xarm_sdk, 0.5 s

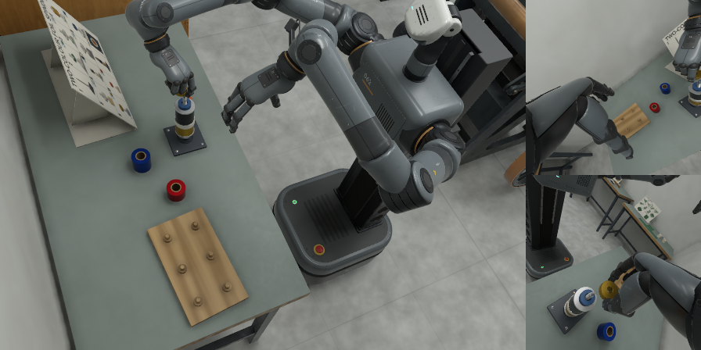R 617 -238 1044, 0 1 -100, -37 93 1, 18, tips 17 23 124, 26 69 125, 6 45 63, -14 42 56. L 535 13 1235, 0 0 -100, -100 0 0, 96, tips 17 13 122, 29 -106 123, 6 -107 125, -18 -107 121. Base. Camera 880 560 2058, -31 -40 -86, -90 41 14
right.set_servo_cartesian([616.9, -237.6, 1044.5, 179.7, 0.1, -158.2])
right.set_gripper_position(159)
right.move_thumb(16.7, 22.7, 123.6)
right.move_index(25.6, 69.4, 125.0)
right.move_middle(5.6, 44.9, 62.9)
right.move_ring(-13.5, 42.4, 56.5)
left.set_servo_cartesian([534.8, 13.1, 1235.0, 180.0, 0.0, -90.0])
left.set_gripper_position(850)
left.move_thumb(16.9, 12.6, 122.0)
left.move_index(29.1, -106.0, 123.5)
left.move_middle(5.6, -106.9, 124.6)
left.move_ring(-18.0, -107.0, 121.0)
base.move(0.0, 0.0, 0.0)

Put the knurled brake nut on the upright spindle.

right.set_servo_cartesian([607.9, -242.9, 1039.5, 179.6, 0.1, -157.6])
right.set_gripper_position(23)
right.move_thumb(19.1, 39.7, 119.7)
right.move_index(24.6, 52.9, 120.9)
right.move_middle(5.6, 44.9, 62.8)
right.move_ring(-13.4, 42.4, 56.4)
left.set_servo_cartesian([534.2, 12.7, 1235.3, 180.0, 0.0, -90.0])
